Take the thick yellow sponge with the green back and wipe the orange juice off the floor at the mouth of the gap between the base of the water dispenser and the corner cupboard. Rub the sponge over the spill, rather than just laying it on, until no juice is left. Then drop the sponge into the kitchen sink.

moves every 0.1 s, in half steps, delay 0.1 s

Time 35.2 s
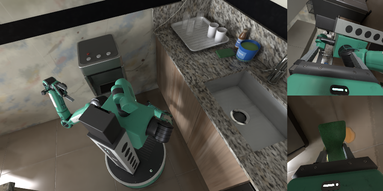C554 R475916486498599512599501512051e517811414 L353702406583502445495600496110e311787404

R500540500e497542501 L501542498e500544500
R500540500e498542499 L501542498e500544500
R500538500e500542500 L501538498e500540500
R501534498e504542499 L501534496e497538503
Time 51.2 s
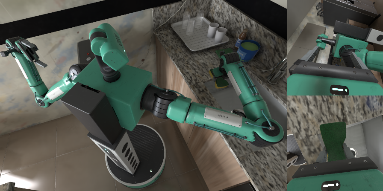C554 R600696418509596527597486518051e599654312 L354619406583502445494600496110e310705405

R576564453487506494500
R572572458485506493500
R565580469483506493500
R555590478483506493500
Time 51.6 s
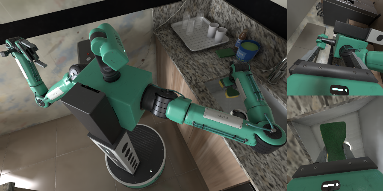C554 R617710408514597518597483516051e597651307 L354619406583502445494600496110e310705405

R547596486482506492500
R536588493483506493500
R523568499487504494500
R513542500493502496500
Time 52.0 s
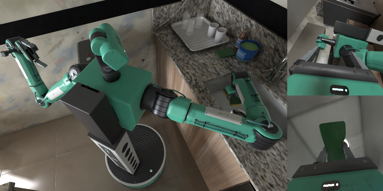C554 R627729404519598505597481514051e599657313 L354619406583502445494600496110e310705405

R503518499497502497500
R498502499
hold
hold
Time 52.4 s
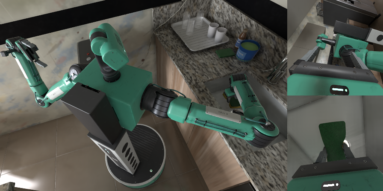C554 R629735405521598501597479513051e600661316 L354619406583502445494600496110e310705405

hold
R499498497500500500540
R499498497500500500540
R498498499500500500540
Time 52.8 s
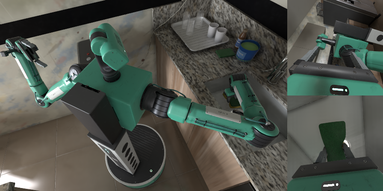C554 R629735405521598501597479513051e600661316 L354619406583502445494600496110e310705405

R498498499501500498521
hold
hold
R499486497
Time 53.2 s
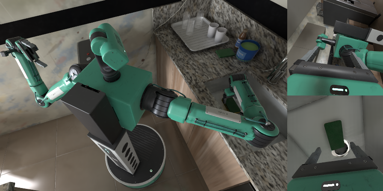C554 R629735405521598501597479513100e600661316 L354619406583502445494600496110e310705405

R495460496
R490430497
R483406494
R478394491
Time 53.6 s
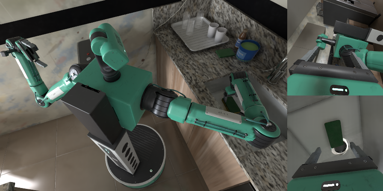C554 R628728404521598501597479513100e600658314 L354619406583502445494600496110e310705405

R472394489
R466396487
R458396486
R459408485
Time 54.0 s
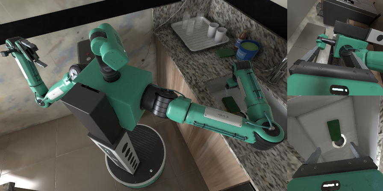C554 R623708403522598501597478513100e598653310 L354619406583502445494600496110e310705405

R464430486
R475456492
R489480496
hold
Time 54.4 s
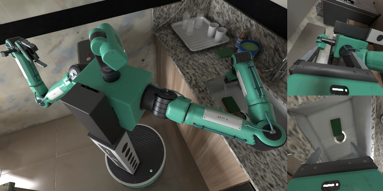C554 R615690400522598501597478514100e598651308 L353619406583502445495600496110e310705405

hold
hold
hold
hold
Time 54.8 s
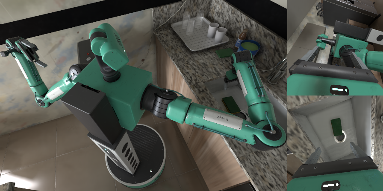C554 R615690400521598501597479514100e598651309 L354619406583502445494600496110e310705405

R501500498
hold
hold
hold
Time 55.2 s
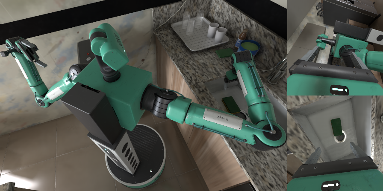C554 R615690400521598501597479514100e598651309 L354619406583502445494600496110e310705405

hold
hold
hold
hold
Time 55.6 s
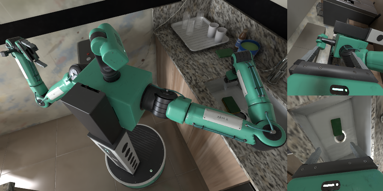C554 R615690400521598501597479514100e598651309 L354619406583502445494600496110e310705405

hold
hold
hold
hold
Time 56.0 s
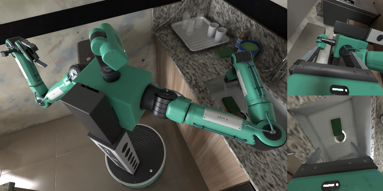C554 R615690400521598501597479514100e598651309 L354619406583502445494600496110e310705405

hold
hold
hold
hold
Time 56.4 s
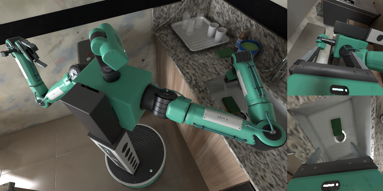C554 R615690400521598501597479514100e598651309 L354619406583502445494600496110e310705405

hold
hold
hold
hold
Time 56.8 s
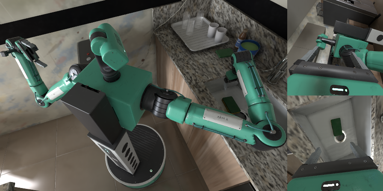C554 R615690400521598501597479514100e598651309 L354619406583502445494600496110e310705405

done
